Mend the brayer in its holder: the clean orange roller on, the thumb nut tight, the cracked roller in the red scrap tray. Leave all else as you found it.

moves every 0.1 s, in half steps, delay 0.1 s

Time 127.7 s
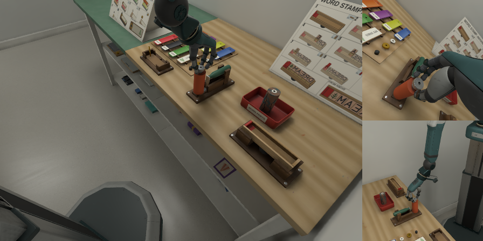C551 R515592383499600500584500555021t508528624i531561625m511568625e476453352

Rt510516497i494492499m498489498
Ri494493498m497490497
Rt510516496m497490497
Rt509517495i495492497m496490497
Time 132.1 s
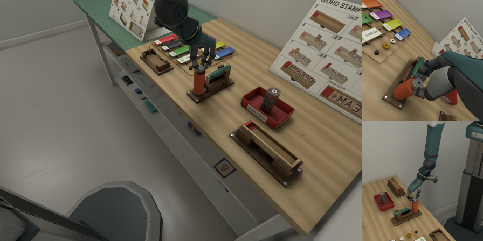C551 R515592383499600500584500555019t512529625i527562626m510564625e475453352

Ri494492497m496489497
Rt507519494i494492497m497489497
Ri494491497m497489497
hold
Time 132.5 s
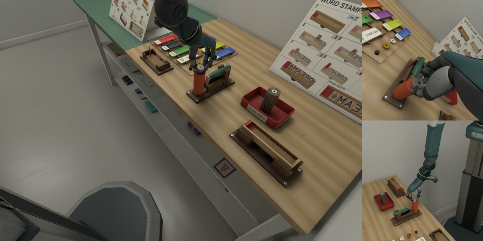C551 R515592383499600500584500555019t519529625i521565626m504560625e475453352

Rt501500499i498501499m497501500
Rt501497499i500504499m496504500
Rt500496500i501504500m497505501
Rt497497500i504502500m500506501
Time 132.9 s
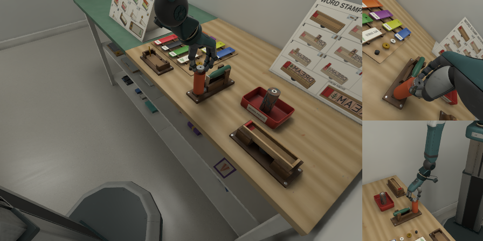C551 R515592383499600500584500555024t522526624i519569625m499561625e476453352

Rt491498500i509498500m505507500
Rt487499500i512495500m510507500
Rt487501500i510493500m511505500
Rt493505500i504493500m507500500
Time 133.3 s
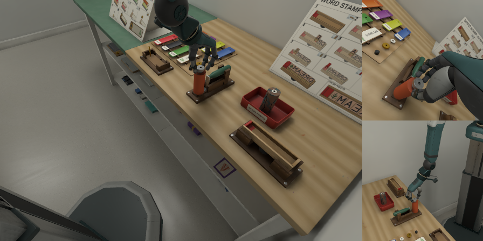C551 R515592383499600500584500555028t512525624i529566625m506569626e476453352

Rt501513498i498491498m503493498
Rt506519496i494489497m500488497
Rt510517496i494491498m498488497
Ri494492498
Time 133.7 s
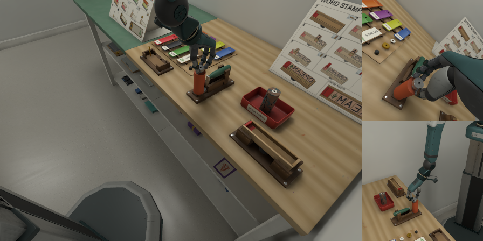C551 R515592383499600500584500555017t508530624i530560625m512565625e476453352

Rt510516496i494493498m496490497
Rt509517495
Rt509517495i494492497m496490497
Rt508518494i494492497m496490497
